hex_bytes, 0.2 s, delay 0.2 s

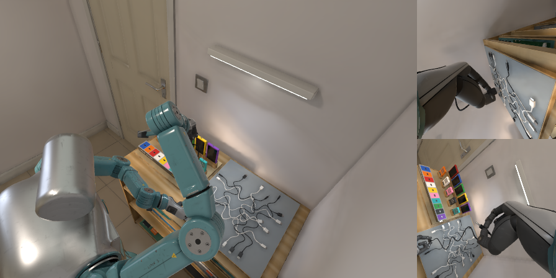R -7 536 490, 29 96 -7, 24 0 97, 0, tips 20 36 106, 21 53 108, 7 46 62. L 12 931 477, 68 48 56, -64 1 76, 3, tips 15 -33 124, 16 -57 125, 7 -45 63. Base. Camera 1843, 6 71 70, 100 -9 0

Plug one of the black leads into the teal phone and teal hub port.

800800800800800800FEA80080080080080080080080080067591571A7E188E806FFF800800800800800800800800800800800800
